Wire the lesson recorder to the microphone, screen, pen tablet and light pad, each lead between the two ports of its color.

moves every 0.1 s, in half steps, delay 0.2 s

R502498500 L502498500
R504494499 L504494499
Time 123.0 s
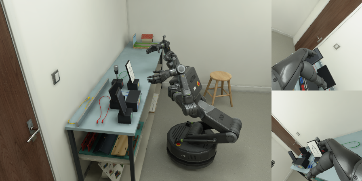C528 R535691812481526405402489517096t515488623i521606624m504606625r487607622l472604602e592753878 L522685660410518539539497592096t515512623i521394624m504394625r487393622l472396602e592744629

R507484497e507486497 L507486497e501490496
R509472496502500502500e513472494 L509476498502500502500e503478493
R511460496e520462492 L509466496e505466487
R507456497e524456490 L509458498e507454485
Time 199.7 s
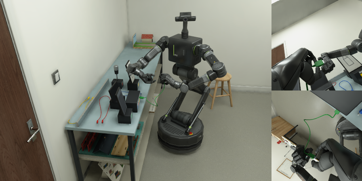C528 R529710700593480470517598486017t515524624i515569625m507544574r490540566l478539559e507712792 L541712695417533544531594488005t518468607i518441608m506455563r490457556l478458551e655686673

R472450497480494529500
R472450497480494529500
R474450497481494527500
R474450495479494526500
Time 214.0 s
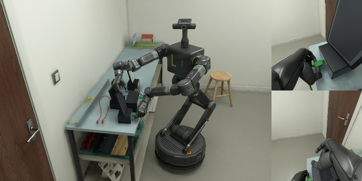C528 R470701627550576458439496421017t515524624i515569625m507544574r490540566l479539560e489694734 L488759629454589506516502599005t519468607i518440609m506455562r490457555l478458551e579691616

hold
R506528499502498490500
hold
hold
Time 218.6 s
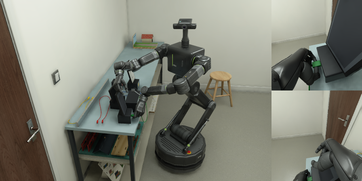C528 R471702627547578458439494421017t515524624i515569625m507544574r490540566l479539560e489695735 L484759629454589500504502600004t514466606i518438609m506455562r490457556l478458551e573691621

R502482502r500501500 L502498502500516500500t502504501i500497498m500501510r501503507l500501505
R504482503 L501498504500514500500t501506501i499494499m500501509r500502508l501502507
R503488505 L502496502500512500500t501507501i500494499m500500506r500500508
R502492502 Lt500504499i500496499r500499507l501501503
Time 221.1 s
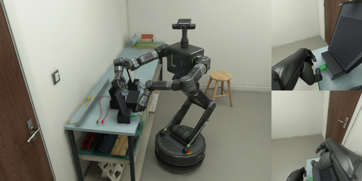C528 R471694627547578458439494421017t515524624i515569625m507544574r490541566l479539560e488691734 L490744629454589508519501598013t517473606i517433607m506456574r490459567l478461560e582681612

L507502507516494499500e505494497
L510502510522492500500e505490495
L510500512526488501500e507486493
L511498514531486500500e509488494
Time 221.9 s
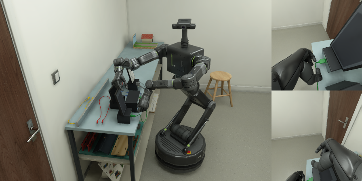C528 R471694627547577458439494421017t515524624i515569625m507544574r490541566l479539560e488691734 L493745634451582529505469595013t517473606i517433607m506456574r490459567l478461560e585676610

L511480527551472502500e514480492
L509474528553470502500e520480490
L507466528557468501500e520482490
L503456529559464501500e522478490
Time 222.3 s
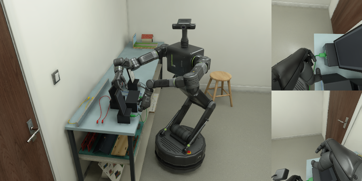C528 R471694627547577458439494421017t515524624i515569625m507544574r490541566l479539560e488691734 L494741640443569545490440579013t517473606i517433607m506456574r490459567l478461560e589672608

L501450529563460502500e522480490
L499442526565458502500e524476490
L496432522567456501500e526474491
L491424517569454501500e524478492
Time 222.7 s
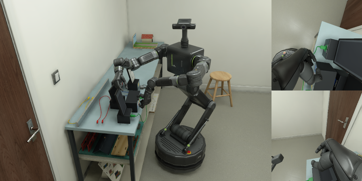C528 R471695627547578458439494421017t515524624i515569625m507544574r490541566l479539560e488691734 L494733645431550552476416549013t517473606i517433607m506456574r490459567l478461560e592669607

L488416510573450500500e528480491
L487412502575448500500e530478492
L485406491578446499500e534480490
Re500500498 L485402483580446499500e532482492
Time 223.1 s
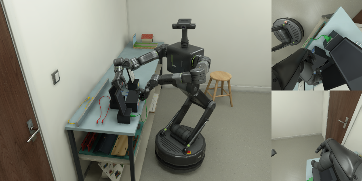C528 R471694627547578458439494421017t515524624i515569625m507544574r490541566l479539560e488691735 L492718648413524544470405493013t517473606i517433607m506456574r490459567l478461560e598664605

L485400473582444498500e532484494
L487398463584444498500e534482494
L490400455586444496500e536482495
L496406446586446496500e536486495
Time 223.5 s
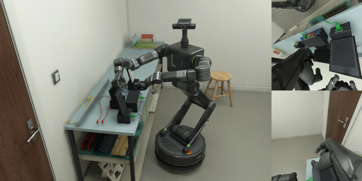C528 R471695627547578458439494421017t515524624i515569625m507544574r490541566l479539560e488691734 L487695642401507511488431429013t517473606i517433607m506456574r490459567l478461560e606657603

L500412437587446494500e536490495
L505418432587448494500e533490496
L510426429589448495500e537488497
L516436428588450497500e535488499
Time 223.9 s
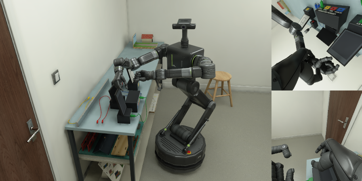C528 R471694627547578458439494421017t515524624i515569625m507544574r490541566l479539560e488691735 L486679630403512481516477404013t517473606i517433607m506456574r490459567l478461560e612655603

L520444429588454497500
L526456430589456495500
L531462435587458494500
L534472439585460494500
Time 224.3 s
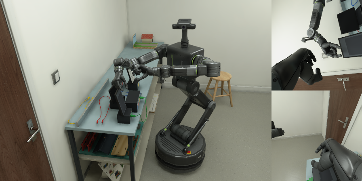C528 R471695627547578458439494421017t515524624i515569625m507544574r490541566l479539560e488691734 L490666614414534462549535420013t517473606i517433607m506456574r490459567l478461560e620652603

L537478448583462494500e530492502
L540486453583462492500e530494502
L545494456579462491500e532494502
L550502461576460488500
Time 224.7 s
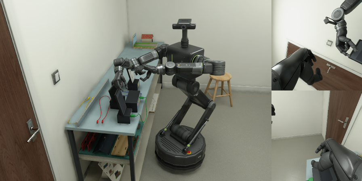C528 R471695627547578458439494421017t515524624i515569625m507544574r490541566l479539560e488691734 L497662601426559468567568470013t517473606i517433607m506456574r490459567l478461560e627650603

L556508464574460486500
L561512469574458486500
L564514474570458485500e533492506
L567514480568460485500e533490508
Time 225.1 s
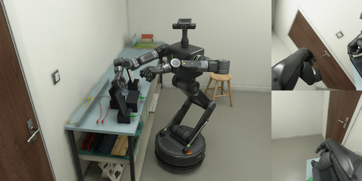C528 R471694627547578458439494421017t515524624i515569625m507544574r490541566l479539560e488691735 L509663592439578491572560535013t517473606i517433607m506456574r490459567l478461560e636649604

L566514486566464484500e533492508
L565514492562466488500
L559510499557470489500
L554508504553474490500
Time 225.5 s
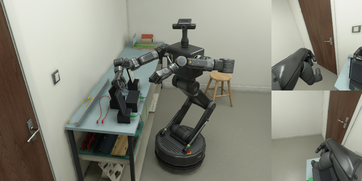C528 R471695627547578458439494421017t515524624i515569625m507544574r490541566l479539560e488691734 L523667588446583515560526575013t517473606i517433607m506456574r490459567l478461560e643648605

L547506507547476491500e524504505
L543504508542480492500e521500506
L539502512536484493500
L530500512530486494500
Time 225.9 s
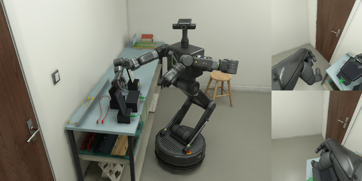C528 R471695627547578458439494421017t515524624i515569625m507544574r490541566l479539560e488691734 L534669590446577534545493589013t517473606i517433607m506456574r490459567l478461560e648650606

L524498511524490494500
L518498510517492495500
L511498506511496498500
L505498505504498499500
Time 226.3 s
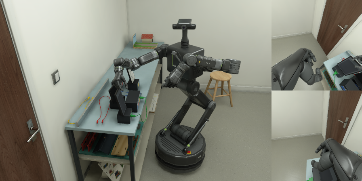C528 R471694627547578458439494421017t515524624i515569625m507544574r490541566l479539560e488691734 L539669592445571544537474589013t517473606i517433607m506456574r490459567l478461560e651650607

hold
hold
hold
hold
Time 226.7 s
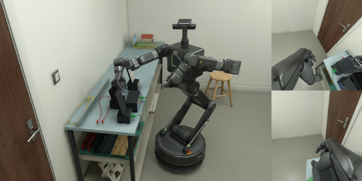C528 R471695627547578458439494421017t515524624i515569625m507544574r490541566l479539560e488691734 L541669592445570546535469589013t517473606i517433607m506456574r490459567l478461560e651651607

hold
L499496506
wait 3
Re497490507
Re489476514
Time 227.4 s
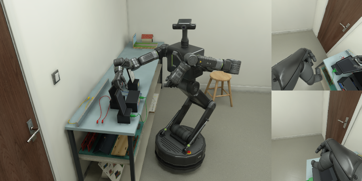C528 R471695627547578458439494421017t515524624i515569625m507544574r490541566l479539560e488691734 L541669592445570546535469589013t517473606i517433607m506456574r490459567l478461560e651651607

Re486468520
Re486466518
Re489464516
Re491464517
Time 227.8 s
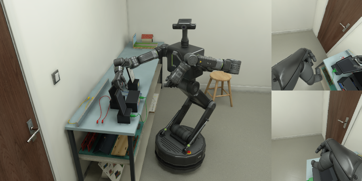C528 R471695627547578458439494421017t515524624i515569625m507544574r490541566l479539560e486687737 L541669592445570546535469589013t517473606i517433607m506456574r490459567l478461560e651651607

Re494472511
hold
hold
hold
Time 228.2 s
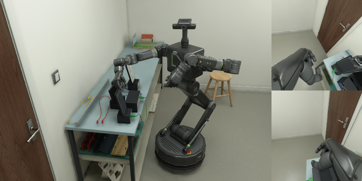C528 R471695627547578458439494421017t515524624i515569625m507544574r490541566l479539560e484681740 L541669592445570546535469589013t517473606i517433607m506456574r490459567l478461560e651651607

R491490517t500504500i500496500
R479480533
R463466552
R457460565t500503499i500497499l500500499e486482540
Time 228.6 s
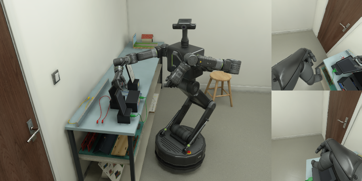C528 R469693630547578458439494421013t516527624i515566625m507544574r490541566l479539560e483680742 L541669592445570546535469589013t517473606i517433607m506456574r490459567l478461560e651651607

R454458568t500512497i501488497m500500498r500500497l500500498e486478542
R454458567t499500500i500499500m500500501r500499500l500500499
R463468554500500498500t500509498i501491498m500500499r500500499l500500499
R474474538t500495502i499506502m500500501r500500501l500500501
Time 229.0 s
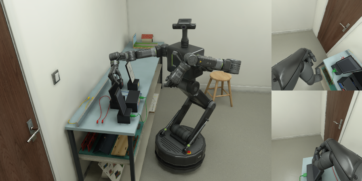C528 R460685642547578458439494421001t515535622i516559624m507544573r490540565l479539559e480676751 L541669593445570546535469589013t517473606i517433607m506456574r490459567l478461560e651651607

R488488520
R496494509
hold
hold
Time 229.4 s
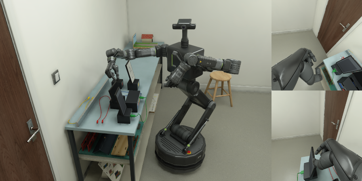C528 R456682647548577458439495421008t515530624i515564625m507544574r490540566l478539559e479675753 L541669592445570546535469589013t517473606i517433607m506456574r490459567l478461560e651651607

hold
B504503501
B510509502
B518515503
B526521505
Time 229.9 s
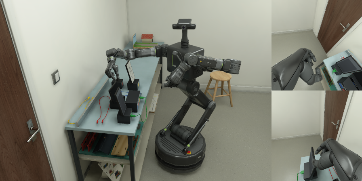C528 R456682646548577458439494421009t515530624i515564625m507544574r490540566l478539559e479675750 L541669591444570545535470589013t517473606i517433607m506456574r490459567l478461560e651651604

B533527506
B538531507
B543535508
B547539509
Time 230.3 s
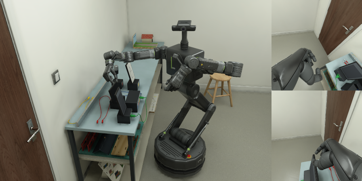C528 R453682626548577459440495420009t515530624i515564625m507544574r490540566l478539559e474675732 L539669573444570544533470589013t517473606i517433607m506456574r490459567l478461560e649651589

B550542510
B552544510
B553544510
B553544510
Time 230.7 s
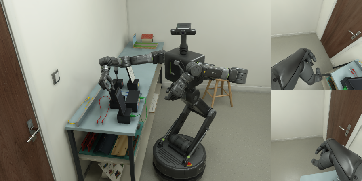C528 R450682594550577460443495418009t515530624i515564625m507544574r490540566l478539559e468675701 L537669544443570543530470590013t517473606i517433607m506456574r490459567l478461560e647651563

R501496504 B552544510
B550542510
B547539509
B543535508
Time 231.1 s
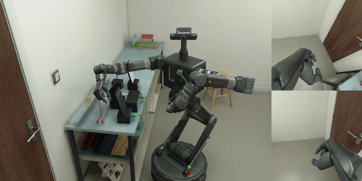C528 R447682561551577462445495416009t515530624i515564625m507544574r490540566l478539559e462675669 L536670513441570541528469591013t517473606i517433607m506456574r490459567l478461560e645651536

B537531507
B532526506
B525521505
B518515503
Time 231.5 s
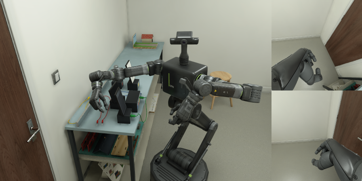C528 R446682539552577463447495415009t515530624i515564625m507544574r490540566l478539559e459675650 L536669493440570540526469592013t517473606i517433607m506456574r490459567l478461560e645651520

B511509502
hold
hold
R494494529500504500500 B500500500
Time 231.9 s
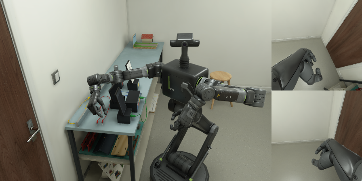C528 R446682529552577464448495415009t515530624i515564625m507544574r490540566l478539559e457675638 L536669483440570540525469592013t517473606i517433607m506456574r490459567l478461560e644651510

R488494553502510500500
R477494579502518500500
R473492599502520498500
R470488612502522498500
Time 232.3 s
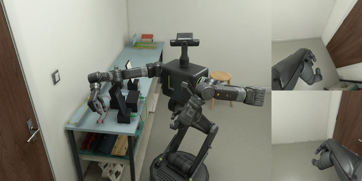C528 R443681538549578461442495419009t515530624i515564625m507544574r490540566l478539559e455676647 L536669484440570540525469592013t517473606i517433607m506456574r490459567l478461560e644651510

R470488614502522498500e496494605
R469488616502522500500
R470488612502522500500
R470490610504522499500
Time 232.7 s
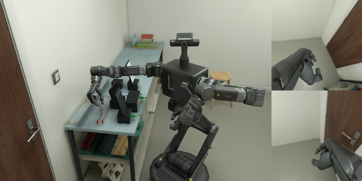C528 R436679560543578454430497429009t515530624i515564625m507544574r490540566l478539559e454676669 L536669484440570539525470592013t517473606i517433607m506456574r490459567l478461560e644651510

R470490610504522499500
R470488610504522501500
R472488613504522501500
R472488613502522498500
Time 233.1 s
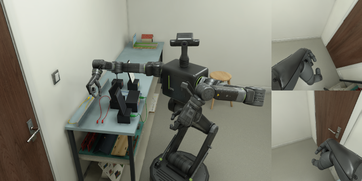C528 R429678583535579450419498441009t515530624i515564625m507544574r490540566l478539559e457675688 L536669484440570540525469592013t517473606i517433607m506456574r490459567l478461560e644651510

R473488607502522498500
R477490587502518500500
R484492560502512500500
R492496529
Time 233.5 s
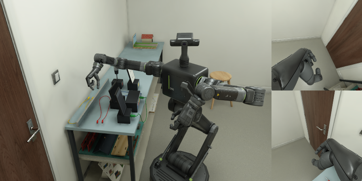C528 R424676602528580446412499453009t515530624i515564625m507544574r490540566l478539559e463675701 L536669484440570539525470592013t517473606i517433607m506456574r490459567l478461560e644651510

hold
hold
hold
hold
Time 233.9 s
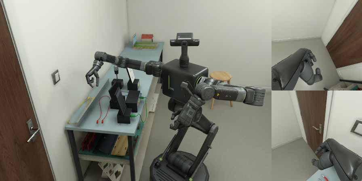C528 R422675608526580446410499456009t515530624i515564625m507544574r490540566l478539559e466674706 L536669484440570539525470592013t517473606i517433607m506456574r490459567l478461560e644651510

hold
R500498498
hold
hold
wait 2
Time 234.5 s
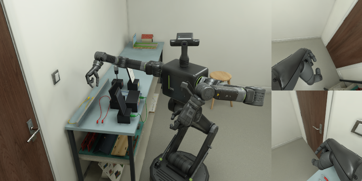C528 R422675607526580446410499456009t515530624i515564625m507544574r490540566l478539559e465674705 L536669484440570539525470592013t517473606i517433607m506456574r490459567l478461560e644651510

hold
Re497512493
Re494522489
Re492524486
Re494524489
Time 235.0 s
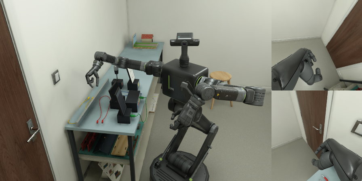C528 R422675607526580446410499456009t515530624i515564625m507544574r490540566l478539559e465676704 L536669484440570539525470592013t517473606i517433607m506456574r490459567l478461560e644650510

Re491526482
R502498500e492532480
Re492534478
Re491536474
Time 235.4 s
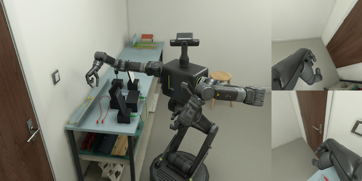C528 R422675607526580446410499456009t515530624i515564625m507544574r490540566l478539559e463682701 L536669484440570539525470592013t517473606i517433607m506456574r490459567l478461560e644651510

Re492530476
hold
hold
hold
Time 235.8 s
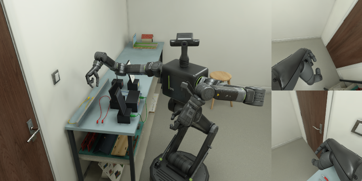C528 R422676607526580446410499456009t515530624i515564625m507544574r490540566l478539559e462687698 L536669484440570539525470592013t517473606i517433607m506456574r490459567l478461560e644651510

R482508499494504499500
R460522496487506495500
R439536500479510492500
R427544508473512491500
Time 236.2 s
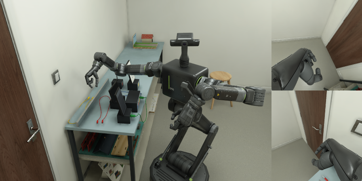C528 R418677606526577442409499458009t515530624i515564625m507544574r490540566l478539559e462689697 L536669484440570539525470592013t517473606i517433607m506456574r490459567l478461560e644651510

R422546524469514492500
R425546538469516494500
R434542556471518494500
R442538570474520495500
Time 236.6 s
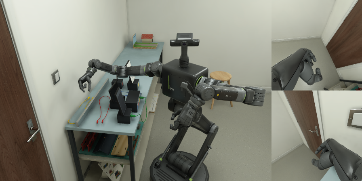C528 R403686610524562426406497467009t515530624i515564625m507544574r490540566l478539559e466695701 L536669484440570539525470592013t517473606i517433607m506456574r490459567l478461560e644651510

R453532585478520498500
R463526595480520498500
R476522601484520499500e544520547
R486520605488520500500
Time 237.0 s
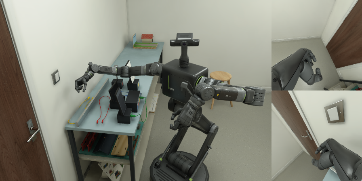C528 R393692623516550415402495479009t515530624i515564625m507544574r490540566l478539559e470697707 L536669484440570539525470592013t517473606i517433607m506456574r490459567l478461560e644651510

R495518607494520501500
R502514606498520500500
R508516605502520498500
R514520605506520499500
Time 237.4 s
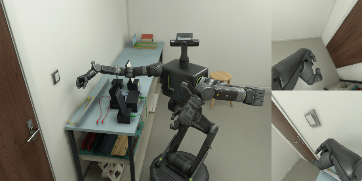C528 R389696645503543410400494494009t515530624i515564625m507544574r490540566l478539559e480703716 L536669484440570539525470592013t517473606i517433607m506456574r490459567l478461560e644651510

R517528599511520498500
R518536595515520497500
R517544589520520494500
R517552583522520494500
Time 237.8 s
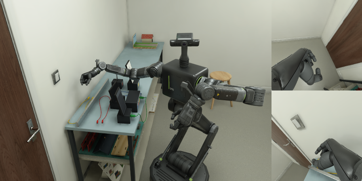C528 R391702669489548413401495510009t515530624i515564625m507544574r490540566l478539559e492711722 L536669484440570539525470592013t517473606i517433607m506456574r490459567l478461560e644651510

R511560580524518492500
R508564575524516492500e531502516
R502568574524516490500
R498570571524514490500
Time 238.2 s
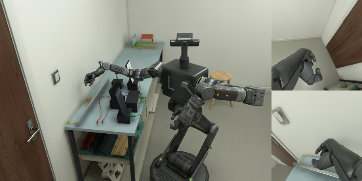C528 R393712684481560422402497521009t515530624i515564625m507544574r490540566l478539559e498714725 L536669484440570539525470592013t517473606i517433607m506456574r490459567l478461560e644651510

R494572572522514490500
R490572573522512492500
R488572573520512492500
R486570573520510492500
